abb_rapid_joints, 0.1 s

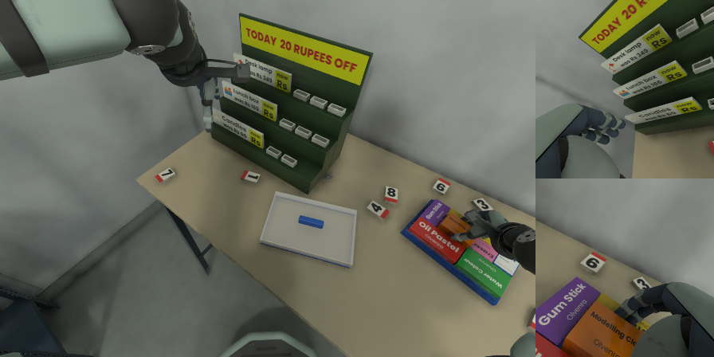R joints 155 29 -49 133 -21 29 2, 370 -463 47, 30 20 -93, 59 -81 1, 45, tips 13 9 104, 21 66 106, 5 66 105, -8 35 49. L joints 152 15 52 98 56 -20 -9, 525 87 279, 0 0 -100, -100 0 0, 81, tips 13 10 103, 18 -89 104, 3 -89 105, -11 -90 102. Torso joints 691. Base. Camera 128 -6 567, 62 -2 -79, -4 -100 0
T_ROB_R: MoveAbsJ [155.3,29.5,-48.8,133.3,-21.1,29.1,2.1], vmax, fine, tool0;
T_ROB_R: g_MoveTo 44.8;
T_ROB_R: Set_thumb [12.8,8.7,104.2];
T_ROB_R: Set_index [20.5,66.0,105.8];
T_ROB_R: Set_middle [5.0,66.4,105.4];
T_ROB_R: Set_ring [-8.0,34.9,48.5];
T_ROB_L: MoveAbsJ [152.2,14.9,51.5,97.8,55.7,-20.0,-9.4], vmax, fine, tool0;
T_ROB_L: g_MoveTo 80.6;
T_ROB_L: Set_thumb [12.6,10.3,103.3];
T_ROB_L: Set_index [17.7,-89.0,104.3];
T_ROB_L: Set_middle [3.4,-89.5,105.3];
T_ROB_L: Set_ring [-10.6,-90.1,102.1];
Set_torso [690.9];
Set_base [0.0,0.0,0.0];

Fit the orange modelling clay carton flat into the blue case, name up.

T_ROB_R: MoveAbsJ [154.0,29.2,-49.0,133.2,-22.4,29.6,2.1], vmax, fine, tool0;
T_ROB_R: g_MoveTo 29.8;
T_ROB_R: Set_thumb [13.3,16.4,103.7];
T_ROB_R: Set_index [20.0,62.3,104.9];
T_ROB_R: Set_middle [4.9,63.6,104.1];
T_ROB_R: Set_ring [-8.0,34.9,48.4];
T_ROB_L: MoveAbsJ [152.2,14.9,51.5,97.8,55.8,-20.0,-9.3], vmax, fine, tool0;
Set_base [0.0,0.2,0.0];
